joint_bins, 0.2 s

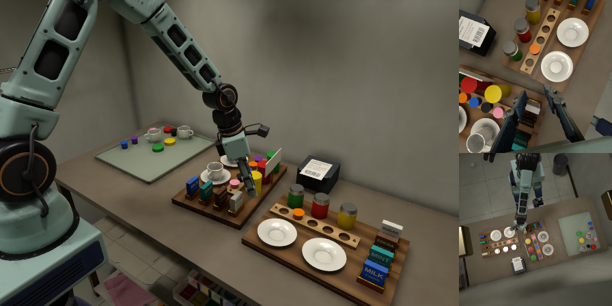R joints -1 33 -20 114 3 21 33, 508 -180 914, 18 -22 -96, -77 -63 0, 43. Torso joints 386. Base. Camera -110 -559 1424, 71 52 -49, 58 -81 -1

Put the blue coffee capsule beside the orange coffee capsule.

108 125 128 135 123 124 133 80 128 128 128 128
